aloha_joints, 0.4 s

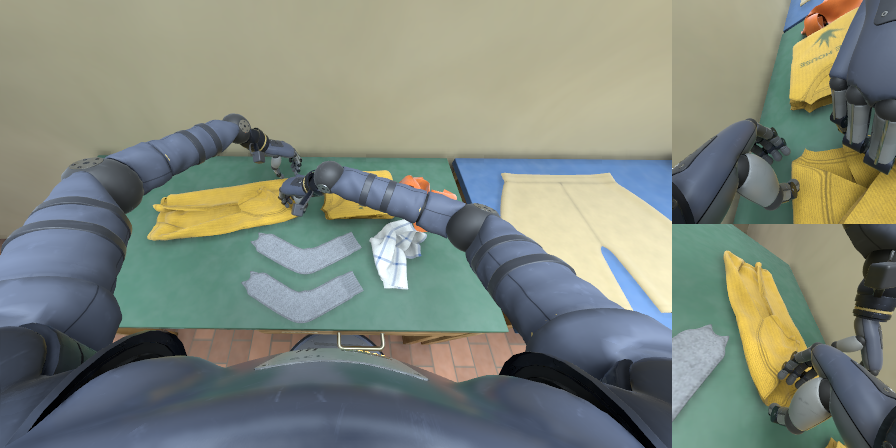R joints 58 7 -79 80 51 -48 10, 522 153 849, 4 9 -99, 47 88 10, 34, tips 15 22 124, 21 71 125, 4 71 125, -12 72 122, -27 74 109. L joints 73 34 -90 57 110 -47 -48, 664 195 849, -1 1 -100, -53 85 1, 34, tips 15 -22 124, 21 -71 125, 4 -71 125, -12 -72 122, -27 -74 109. Torso joints 713. Base. Head 3 58. Camera 119 4 1410, 53 3 -85, 5 -100 0
[1.273, 0.592, -1.564, 0.994, 1.922, -0.818, -0.830, 0.35, 0.015, -0.022, 0.124, 0.021, -0.071, 0.125, 0.004, -0.071, 0.125, -0.012, -0.072, 0.122, -0.027, -0.074, 0.109, 1.011, 0.127, -1.373, 1.391, 0.893, -0.835, 0.174, 0.35, 0.015, 0.022, 0.124, 0.021, 0.071, 0.125, 0.004, 0.071, 0.125, -0.012, 0.072, 0.122, -0.027, 0.074, 0.109, 0.713, 0.000, 0.000, 0.000, 0.052, 1.014]

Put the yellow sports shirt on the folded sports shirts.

[1.268, 0.581, -1.562, 0.982, 1.921, -0.812, -0.832, 0.35, 0.015, -0.022, 0.124, 0.021, -0.072, 0.125, 0.004, -0.071, 0.125, -0.012, -0.072, 0.122, -0.027, -0.074, 0.109, 1.007, 0.117, -1.377, 1.378, 0.884, -0.826, 0.170, 0.36, 0.015, 0.022, 0.124, 0.021, 0.071, 0.125, 0.004, 0.072, 0.125, -0.012, 0.071, 0.122, -0.027, 0.074, 0.109, 0.713, 0.000, 0.000, -0.001, 0.049, 1.014]
